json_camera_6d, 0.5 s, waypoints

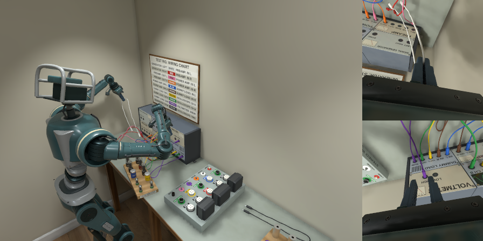R -79 82 1459, 31 72 62, -64 -32 70, 25. L -476 -174 1803, 35 69 64, -65 -31 69, 3. Base. Camera 1779, -2 -90 -44
{"right": {"position": [-0.079, 0.082, 1.459], "rotation": [-0.703, 0.611, -0.365, -0.642, -0.321, 0.696], "gripper": 0.025}, "left": {"position": [-0.476, -0.174, 1.803], "rotation": [-0.676, 0.656, -0.336, -0.649, -0.314, 0.693], "gripper": 0.003}, "base": [0.000, 0.000, 0.000]}

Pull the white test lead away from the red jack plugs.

{"right": {"position": [-0.079, 0.083, 1.459], "rotation": [-0.703, 0.611, -0.365, -0.642, -0.322, 0.696], "gripper": 0.025}, "left": {"position": [-0.478, -0.234, 1.764], "rotation": [-0.660, 0.685, -0.309, -0.649, -0.312, 0.694], "gripper": 0.000}, "base": [0.000, 0.000, 0.000]}
